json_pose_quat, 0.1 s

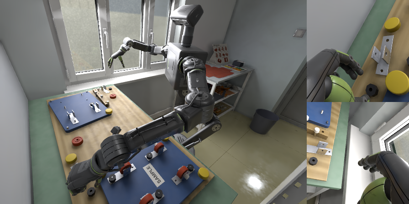R 480 -336 176, -1 0 -100, 99 16 -1, 96, tips 15 -12 123, 21 106 124, 4 106 125, -13 107 122, -28 104 102. L 507 605 68, 1 0 -100, -99 10 -1, 37, tips 15 -20 124, 24 -73 125, 6 -73 125, -10 -40 66, -22 -39 60. Base. Camera 364 882 565, -16 -84 -52, -99 14 8
{"right": {"position": [0.480, -0.336, 0.176], "rotation": [0.001, -0.647, -0.762, 0.003], "gripper": 0.096, "thumb": [0.015, -0.012, 0.123], "index": [0.021, 0.106, 0.124], "middle": [0.004, 0.106, 0.125], "ring": [-0.013, 0.107, 0.122], "little": [-0.028, 0.104, 0.102]}, "left": {"position": [0.507, 0.605, 0.068], "rotation": [0.003, -0.671, 0.742, -0.002], "gripper": 0.037, "thumb": [0.015, -0.020, 0.124], "index": [0.024, -0.073, 0.125], "middle": [0.006, -0.073, 0.125], "ring": [-0.010, -0.040, 0.066], "little": [-0.022, -0.039, 0.060]}, "base": [0.000, 0.000, 0.000]}

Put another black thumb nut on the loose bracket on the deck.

{"left": {"position": [0.506, 0.604, 0.053], "rotation": [0.002, -0.674, 0.739, 0.003], "gripper": 0.038, "thumb": [0.015, -0.021, 0.124], "index": [0.023, -0.072, 0.125], "little": [-0.021, -0.039, 0.060]}}
